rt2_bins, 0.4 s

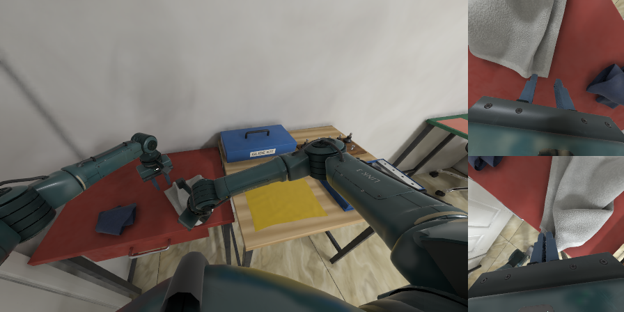R 412 64 862, 26 32 -91, 77 -64 0, 4. L 586 174 865, 0 0 -100, -45 89 0, 34. Base. Camera 112 -19 1380, 74 -17 -65, -22 -98 0

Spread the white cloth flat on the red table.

0 128 128 128 128 128 128 251 128 126 111 128 129 128 176 128 128 128
